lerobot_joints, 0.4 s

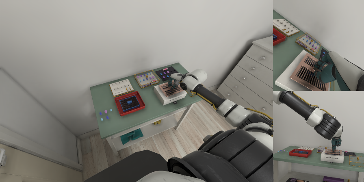R joints -8 58 97 50 -43 15, 447 -506 85, 9 3 -99, 99 -7 9, 5, tips 15 35 124, 24 55 126, 6 55 125, -10 43 56, -22 41 51. Torso joints 393. Base. Camera 66 -42 691, 57 -29 -77, -45 -89 0
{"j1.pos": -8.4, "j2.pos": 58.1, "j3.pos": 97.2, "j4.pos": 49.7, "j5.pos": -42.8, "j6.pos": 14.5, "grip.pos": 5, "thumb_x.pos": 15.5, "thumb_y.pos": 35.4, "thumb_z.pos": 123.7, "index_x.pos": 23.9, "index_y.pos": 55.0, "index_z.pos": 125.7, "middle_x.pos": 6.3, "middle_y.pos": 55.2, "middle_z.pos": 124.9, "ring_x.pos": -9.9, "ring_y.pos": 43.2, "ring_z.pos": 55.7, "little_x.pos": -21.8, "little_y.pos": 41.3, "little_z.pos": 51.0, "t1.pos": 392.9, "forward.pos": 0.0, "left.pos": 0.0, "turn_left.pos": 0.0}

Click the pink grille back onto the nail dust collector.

{"j1.pos": -9.1, "j2.pos": 57.3, "j3.pos": 97.5, "j4.pos": 48.5, "j5.pos": -42.4, "j6.pos": 14.8, "grip.pos": 0, "thumb_x.pos": 25.2, "thumb_y.pos": 89.5, "thumb_z.pos": 81.1, "index_x.pos": 16.1, "index_y.pos": 23.7, "index_z.pos": 107.3, "middle_x.pos": 4.0, "middle_y.pos": 27.7, "middle_z.pos": 105.2, "ring_x.pos": -10.0, "ring_y.pos": 43.4, "ring_z.pos": 55.4, "little_x.pos": -21.4, "little_y.pos": 41.3, "little_z.pos": 51.1, "t1.pos": 392.9, "forward.pos": 0.0, "left.pos": 0.0, "turn_left.pos": 0.0}
